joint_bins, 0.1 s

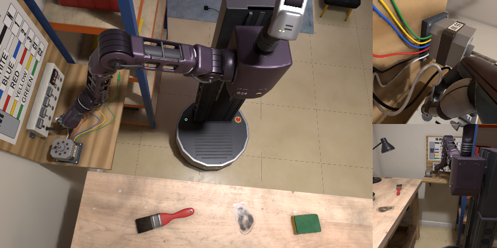R joints -15 123 -74 101 -30 -43 112, 187 -710 72, -19 -85 -49, 98 -11 -18, 1, tips 13 29 106, 14 47 107, 6 37 56, -8 35 50, -18 34 45. Torso joints 677. Base. Camera 522 -292 998, -32 6 -94, 2 100 6

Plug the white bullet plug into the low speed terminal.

124 127 131 127 136 123 121 0 128 128 128 128 128 128 128 128 128 128 128 128 128 128 128 128 128 128 128
